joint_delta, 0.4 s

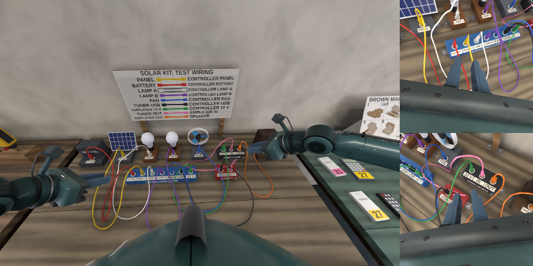R joints 79 78 -95 123 75 -33 6, 454 -225 176, 51 49 -71, 70 -72 1, 19. L joints 91 106 -112 142 62 -35 15, 349 296 176, 60 -34 -73, -49 -87 0, 19. Torso joints 432. Base. Camera 113 -4 567, 75 -3 -66, -5 -100 0

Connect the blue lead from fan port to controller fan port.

R533622520454795399143500 L507643584421862410073500 T503 B500500500
